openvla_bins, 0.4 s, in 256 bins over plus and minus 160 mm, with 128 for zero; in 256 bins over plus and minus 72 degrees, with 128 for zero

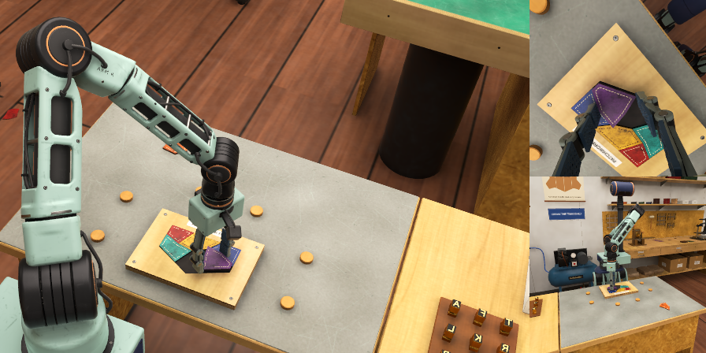R -111 166 1455, -11 69 71, -74 42 -52, 59. Base. Camera 1209, 10 -70 -71

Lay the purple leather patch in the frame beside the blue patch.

127 132 132 128 128 128 99 128 128 128
